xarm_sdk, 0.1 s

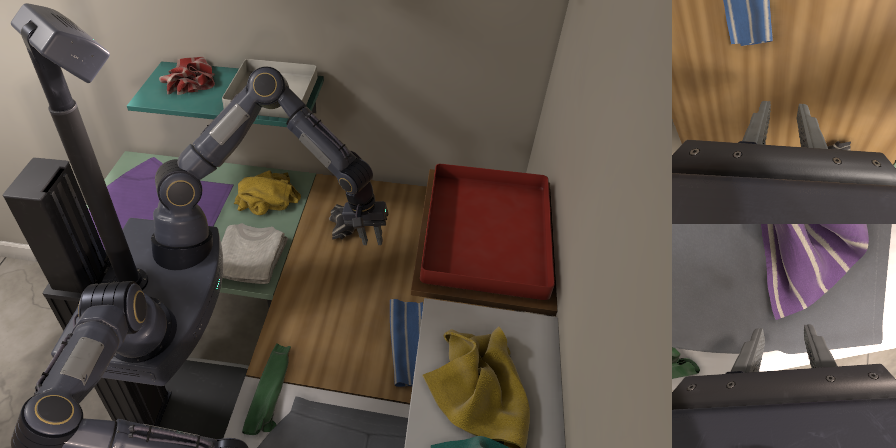R 388 -466 843, 1 0 -100, -20 -98 0, 46. L 559 257 931, 21 -1 -98, -98 6 -21, 31. Base. Camera 681 -927 2154, -13 70 -70, 99 16 -2
right.set_servo_cartesian([388.0, -466.2, 843.1, -179.7, -0.4, -11.3])
right.set_gripper_position(354)
left.set_servo_cartesian([558.9, 256.8, 931.1, -167.7, 0.1, -93.4])
left.set_gripper_position(240)
base.move(0.0, 0.0, 0.0)

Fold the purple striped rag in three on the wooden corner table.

right.set_servo_cartesian([385.0, -464.3, 840.9, -179.7, -0.2, -11.1])
left.set_servo_cartesian([558.7, 256.6, 931.1, -167.7, 0.1, -93.4])
base.move(0.2, 0.0, 0.0)
